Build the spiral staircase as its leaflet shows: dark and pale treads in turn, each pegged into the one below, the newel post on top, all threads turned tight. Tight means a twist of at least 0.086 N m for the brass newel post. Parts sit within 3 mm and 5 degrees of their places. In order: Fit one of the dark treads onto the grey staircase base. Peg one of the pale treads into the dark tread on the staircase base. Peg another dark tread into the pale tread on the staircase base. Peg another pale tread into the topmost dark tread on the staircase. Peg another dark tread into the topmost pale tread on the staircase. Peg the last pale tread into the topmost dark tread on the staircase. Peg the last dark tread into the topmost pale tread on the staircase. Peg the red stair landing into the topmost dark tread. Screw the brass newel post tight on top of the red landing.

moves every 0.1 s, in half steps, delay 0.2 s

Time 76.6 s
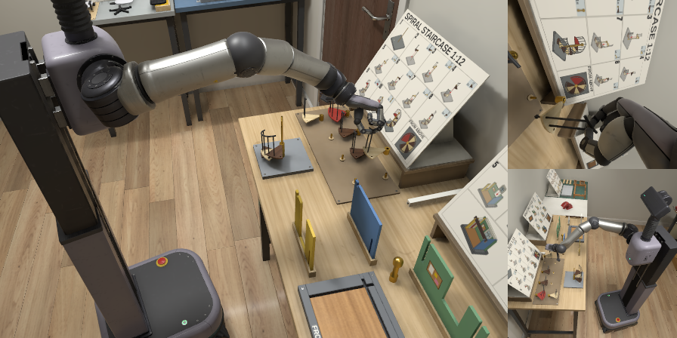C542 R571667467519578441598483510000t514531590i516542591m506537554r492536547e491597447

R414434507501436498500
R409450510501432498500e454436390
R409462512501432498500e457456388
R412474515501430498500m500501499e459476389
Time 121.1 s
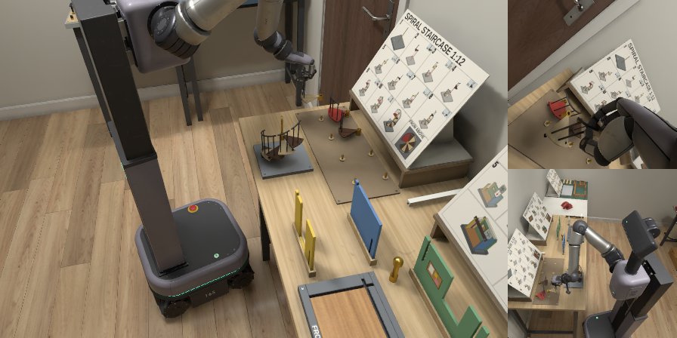C542 R534672542517597486599483504000t515531590i517542592m506538553r491536547e504572503

R429432507498556499500
R426444509498564499500
R429452507498568499500
R433458507500570500500
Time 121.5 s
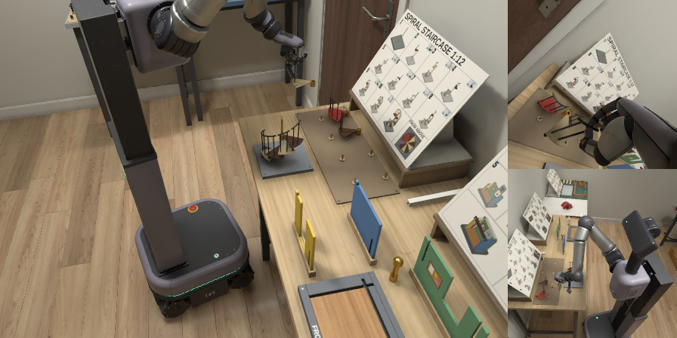C542 R525656543513598482596483479000t515531590i517542592m506538553r491536547e497563503

R440462505500570500500
R446466504500572500500
R455470503498572501500
R462474501498570501500
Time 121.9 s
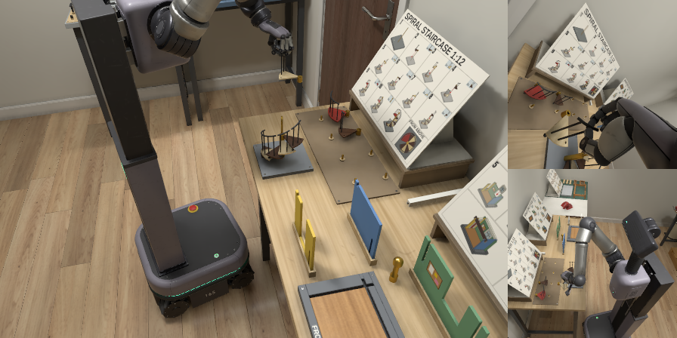C542 R515650543506598479582483445000t515531590i517542592m506538553r491536547e493560510

R470480497498570501500
R476482495498570499500
R481486492500570500500
R486490490500570500500
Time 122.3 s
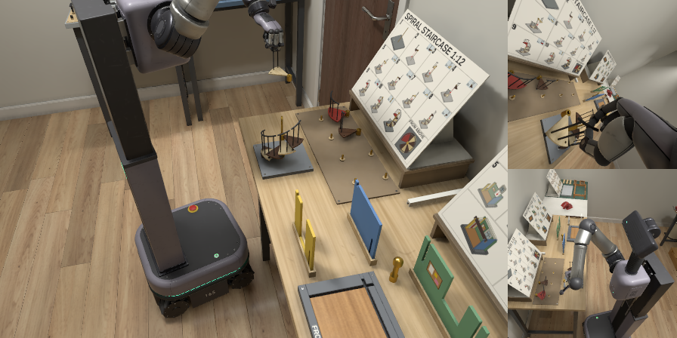C542 R508646543497597477555483418000t515531590i517542592m506538553r491536547e492560514

R491494487500570500500
R497496482498570499500
R502496480498570499500
R507498477498570499500
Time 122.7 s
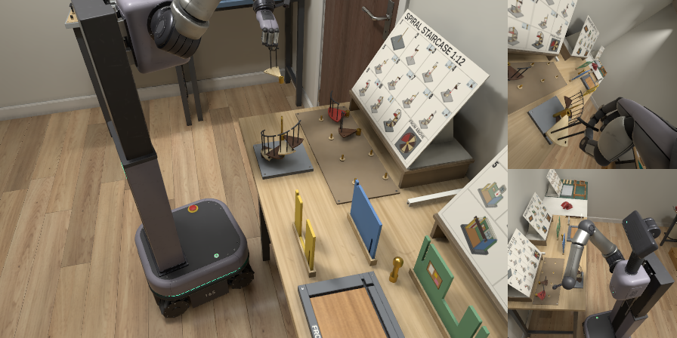C542 R506644541489597480521483404000t515531590i517542592m506538553r491536547e494561515

R510498474498570499500
R513500471498568499500
R515500465498568499500
R518500462498568499500
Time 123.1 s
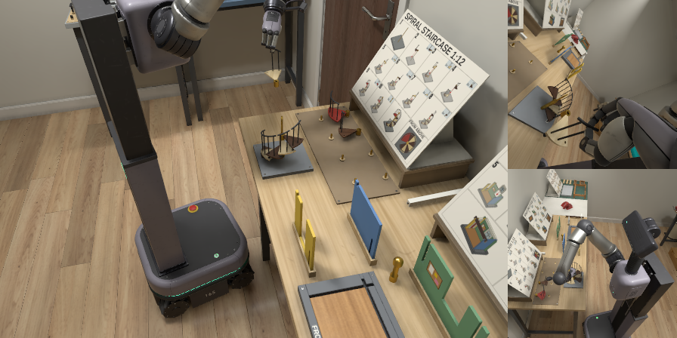C542 R507644538483597485483482403000t515531590i517542592m506538553r491536547e496563512

R519500458500570500500
R522500455500570500500
R525500451500570500500
R527500448498570499500
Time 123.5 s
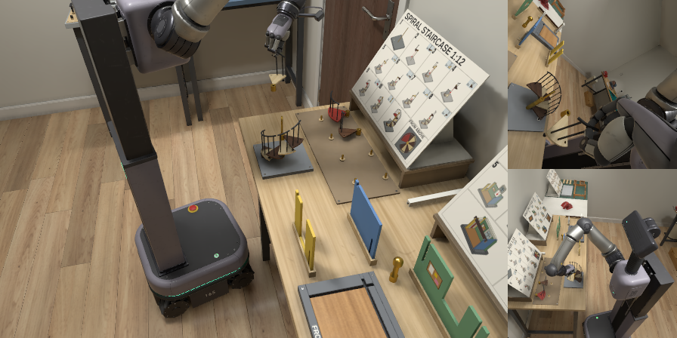C542 R510644532478597492448481416000t515531590i517542592m506538553r491536547e498565506

R527498446498568499500
R528498442500568500500
R529498440500568500500
R532500437500570500500
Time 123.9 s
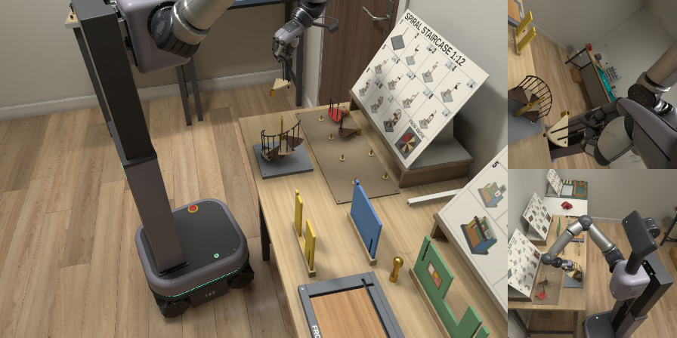C542 R515644524477597500421481442000t515531590i517542592m506538553r491536547e499567496

R533498433500570500500e491528422
R532500430499570502500e487536414
R532500430500568500500e483546405
R530502430498566501500e481548411
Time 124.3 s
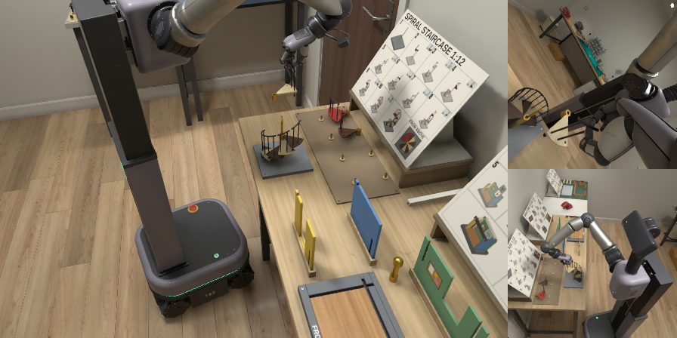C542 R520644514479597510405482475000t515531590i517542592m506538553r491536547e498570485

R528508437498558499500e481550419
R522516448498548499500e485550433
R515526465500534500500
R509530478500522500500
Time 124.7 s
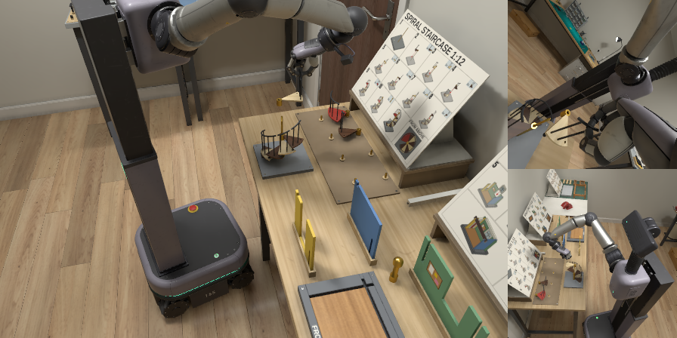C542 R525645503483597516402481510000t515531590i517542592m506538553r491536547e495577471

R503528490
R501522498
hold
R498506501
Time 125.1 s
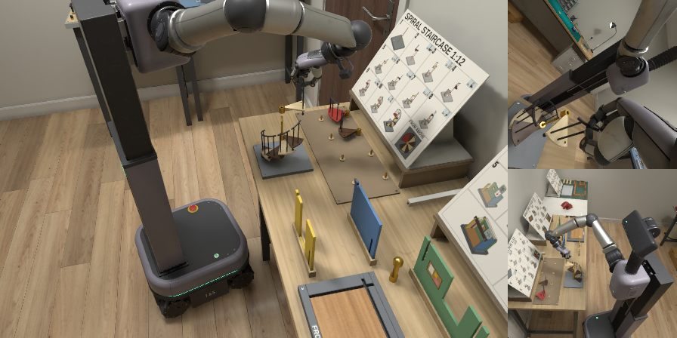C542 R527650499485597518404481522000t515531590i517542592m506538553r491536547e494583465

hold
hold
hold
R499498502
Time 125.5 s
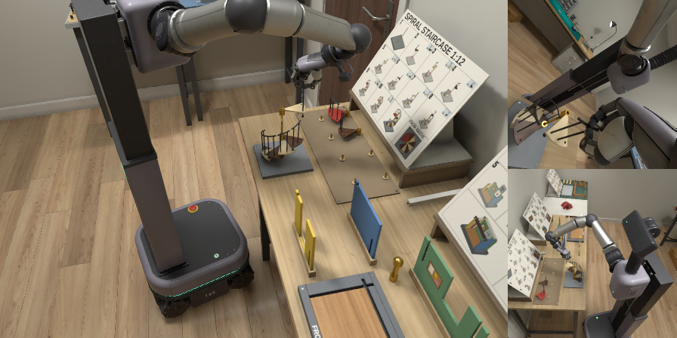C542 R527651499485597518404481522000t515531590i517542592m506538553r491536547e495583465

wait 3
R497498503
R498498506
R498498508
R498498508e501508496
Re500510494
hold
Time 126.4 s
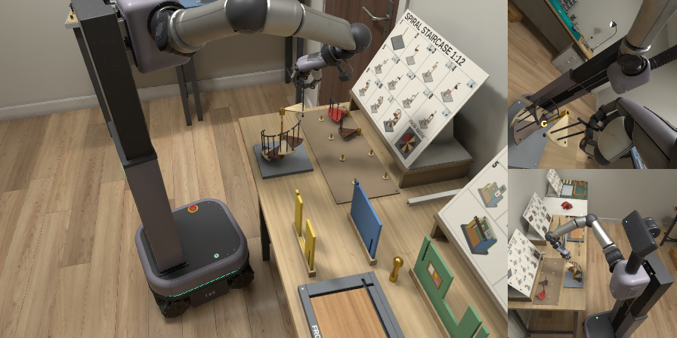C542 R527651500485597518404481522000t515531590i517542592m506538553r491536547e495583465

hold
hold
Rt502505498i500495496r500501500
hold
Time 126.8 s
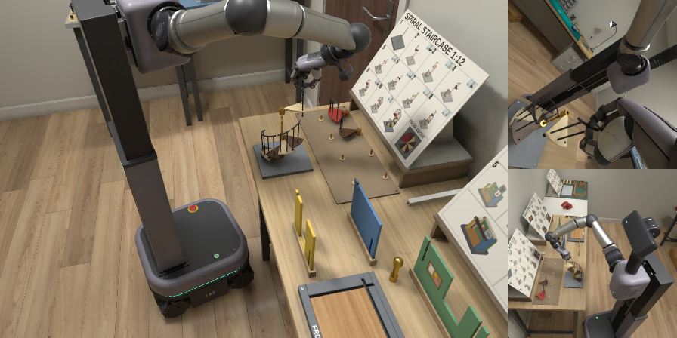C542 R527651500485597518404481522000t515531590i517542592m506538553r491536547e495584464

hold
R499502502
R499508502
R499514502
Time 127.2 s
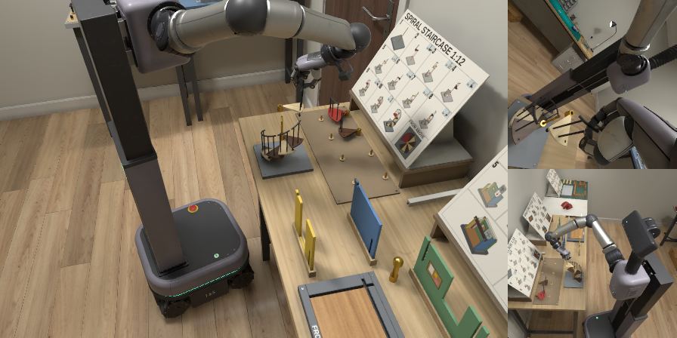C542 R527651500485597518404481522000t515531590i516542591m506538553r491536547e495584464

R498518501
R498518501
R498516501
hold
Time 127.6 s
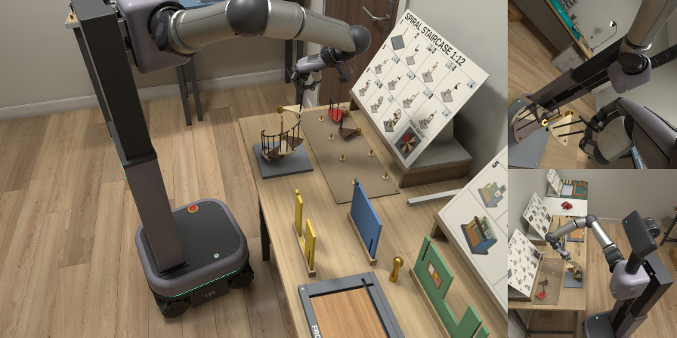C542 R527653500485597518404481522000t515531590i516542591m506538553r491536547e495585464

hold
hold
R498500501
hold
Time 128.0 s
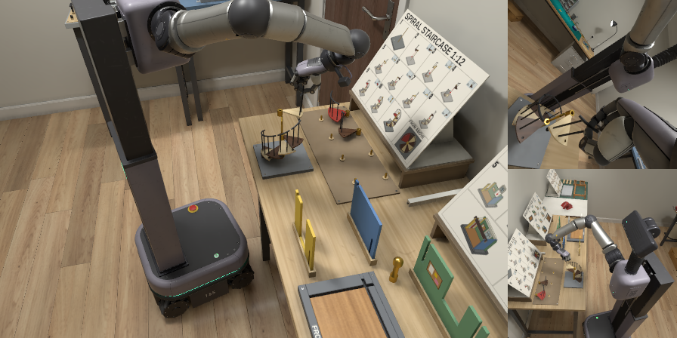C542 R527655500485597518404481522000t515531590i516542591m506538553r491536547e496586465

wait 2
R499490502
R499482502
R499474502
R498474501
R497480503
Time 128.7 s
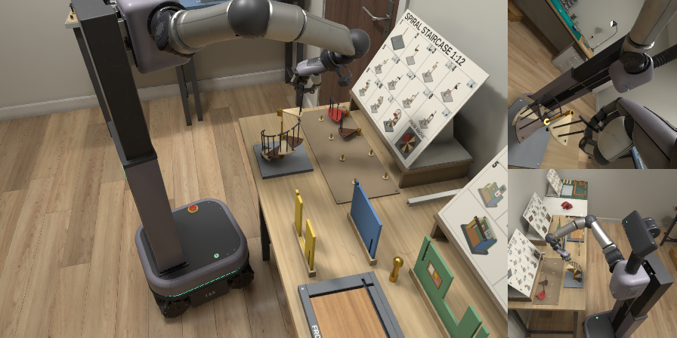C542 R527654500485597518404481522000t515531590i516542591m506538553r491536547e496586464

hold
hold
R499496502
hold
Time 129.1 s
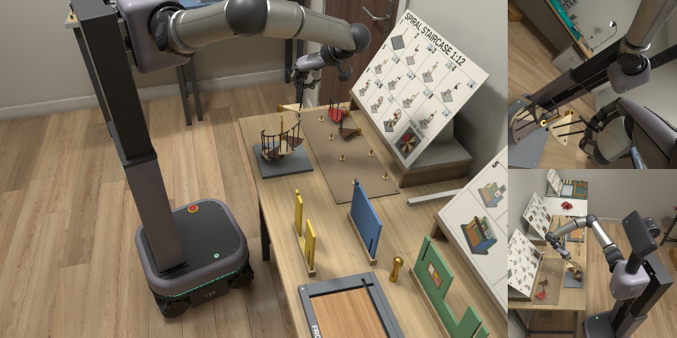C542 R527651500485597518404481522000t515531590i516542591m506538553r491536547e495584464

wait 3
R498500499
R498500499502500499500t500505498
R499500498
R499498498
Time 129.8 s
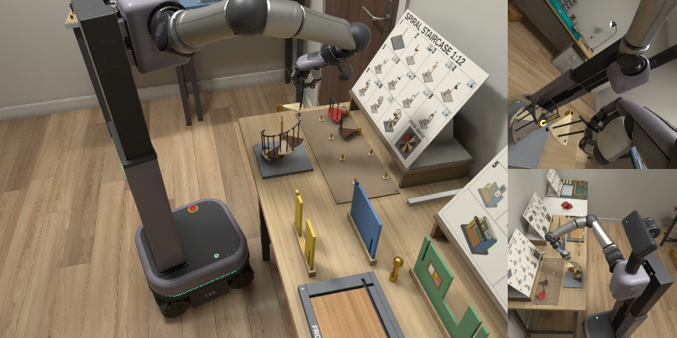C542 R527651500485597518404481522000t515531590i516542591m506538553r491536547e495584464

R499498498502500499500
R499498498
R497500497502500499500
hold
